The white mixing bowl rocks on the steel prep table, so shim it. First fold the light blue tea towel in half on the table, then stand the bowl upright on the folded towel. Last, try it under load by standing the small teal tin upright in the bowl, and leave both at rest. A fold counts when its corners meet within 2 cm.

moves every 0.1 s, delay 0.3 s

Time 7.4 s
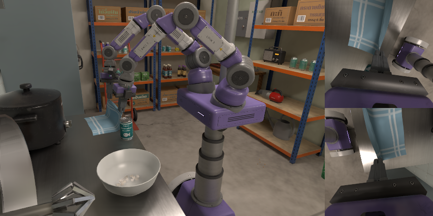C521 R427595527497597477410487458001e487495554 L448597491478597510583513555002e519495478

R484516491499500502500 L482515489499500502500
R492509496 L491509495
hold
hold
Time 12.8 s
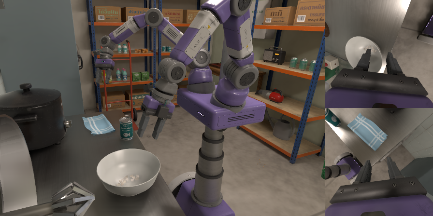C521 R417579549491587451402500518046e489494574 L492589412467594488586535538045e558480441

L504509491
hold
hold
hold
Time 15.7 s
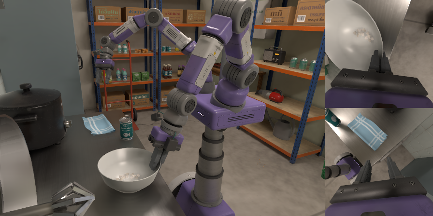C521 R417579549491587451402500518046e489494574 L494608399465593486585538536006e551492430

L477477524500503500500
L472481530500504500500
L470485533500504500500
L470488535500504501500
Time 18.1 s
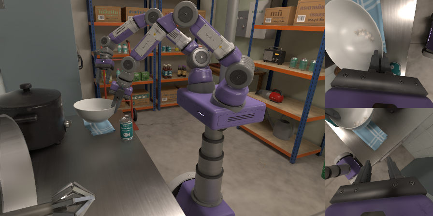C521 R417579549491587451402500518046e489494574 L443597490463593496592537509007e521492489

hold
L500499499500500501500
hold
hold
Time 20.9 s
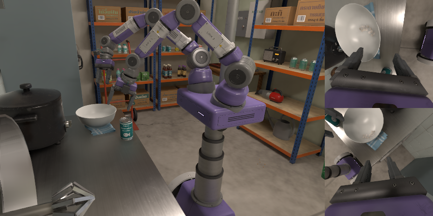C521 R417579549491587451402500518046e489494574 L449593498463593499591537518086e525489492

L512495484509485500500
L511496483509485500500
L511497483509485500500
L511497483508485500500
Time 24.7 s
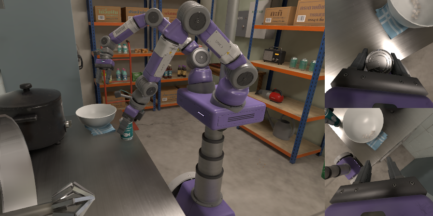C521 R417579549491587451402500518046e489494574 L458609469455588513527500596057e525495455

L500500500500500500490
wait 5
L500488500
L498476501
L494464504
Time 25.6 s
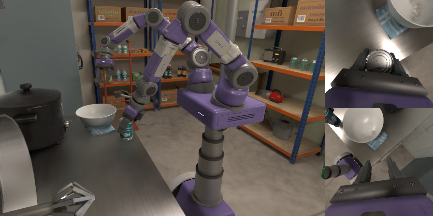C521 R417579549491587451402500518046e489494574 L458609469455588513527500596057e525495455

L490457507
L481457512e510483528
L472463517e501492528
L465473521e491501530
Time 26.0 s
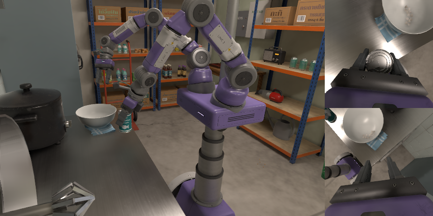C521 R417579549491587451402500518046e489494574 L456595471455588513527500596057e531486463

L461481525
L459489526
L458496526
L460503525
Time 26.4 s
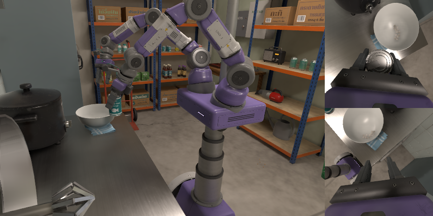C521 R417579549491587451402500518046e489494574 L441582480455589513527500596057e528486476

L463508523
L472512517
L483513511
L493508504
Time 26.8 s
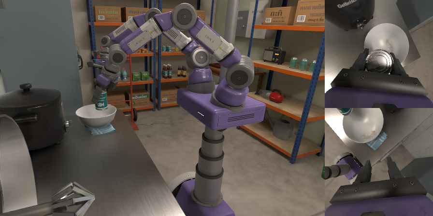C521 R417579549491587451402500518046e489494574 L424583491456589512527500596057e517498486

hold
hold
hold
L500508501496501500500
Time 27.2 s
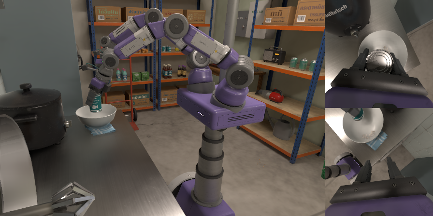C521 R417579549491587451402500518046e489494574 L419587494455588513527500596057e513503488

L499518502492501499500
L499525503488500498500
L499528503487500498500
L499525503490500499500
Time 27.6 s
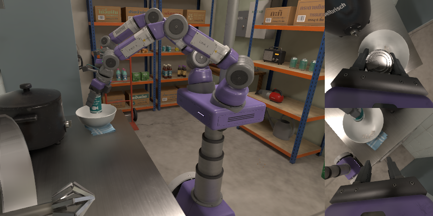C521 R417579549491587451402500518046e489494574 L419591494456589508528505596057e512505491

L500520501
L500515500500500500500
L501513501504500500500
L500509502508500501500
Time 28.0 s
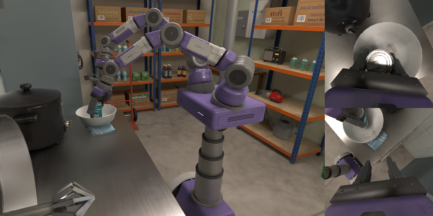C521 R417579549491587451402500518046e489494574 L419602495458590495528518594057e510514500

L500506502512500502500
L500503503512500502500
L500502502509500502500
L500500502505500501500
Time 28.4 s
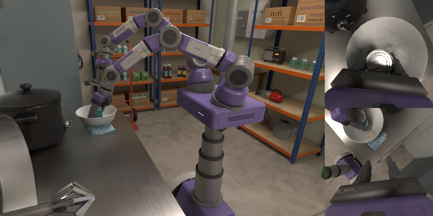C521 R417579549491587451402500518046e489494574 L419607496457590503528510596057e508515497

hold
L500499500
hold
L500501499500500500525
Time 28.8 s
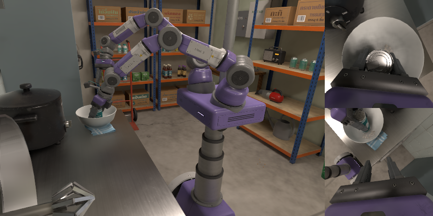C521 R417579549491587451402500518046e489494574 L419607497455588513528500596057e508514488

hold
hold
hold
hold
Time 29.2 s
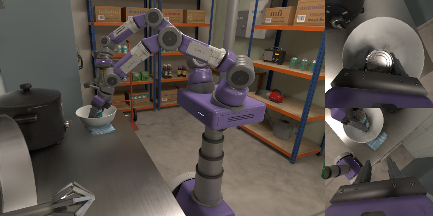C521 R417579549491587451402500518046e489494574 L419608496455588513528500596057e507514488

hold
L501498500
L506489499
L511479497
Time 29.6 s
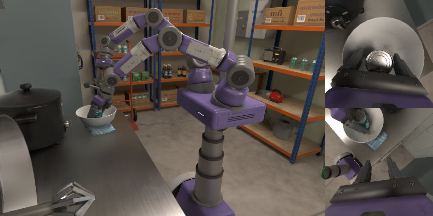C521 R417579549491587451402500518046e489494574 L419608496455588513528500596082e507514488

L516470495
L519465492
L521465484
L521469475
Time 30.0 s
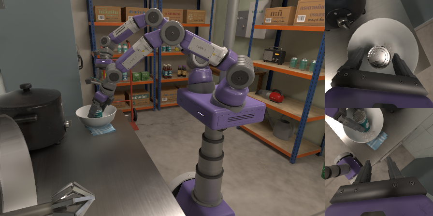C521 R417579549491587451402500518046e489494574 L423599495455588513528500596082e512506487

L521475466
L520480463
L516485469
L511490478
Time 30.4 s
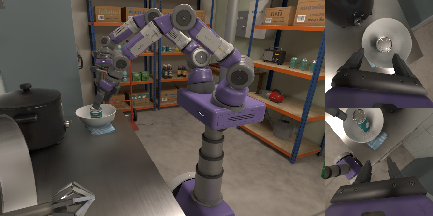C521 R417579549491587451402500518046e489494574 L432585485455588513528500596082e521492480

L505495489
hold
hold
L500500500
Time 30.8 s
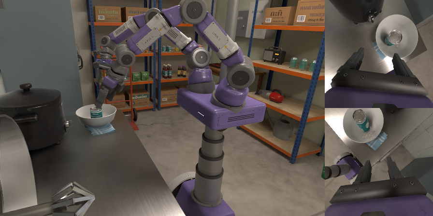C521 R417579549491587451402500518046e489494574 L437580475455588513528500596082e526488473

hold
hold
hold
hold
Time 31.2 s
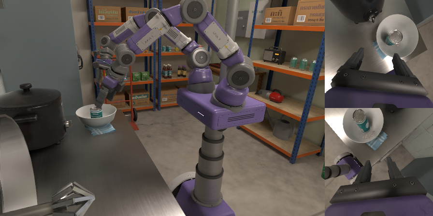C521 R417579549491587451402500518046e489494574 L437580475455588513528500596082e526488474

hold
hold
hold
hold
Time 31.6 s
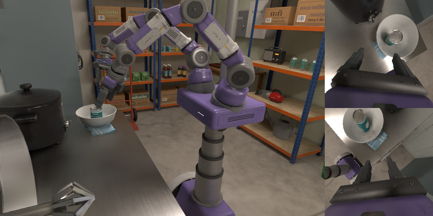C521 R417579549491587451402500518046e489494574 L437580475455588513528500596082e526488474

hold
hold
hold
hold
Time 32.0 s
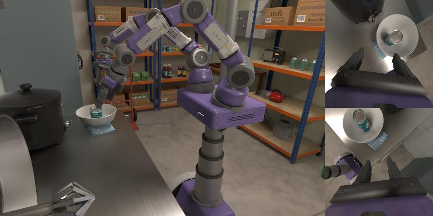C521 R417579549491587451402500518046e489494574 L437580475455588513528500596082e526488474

done
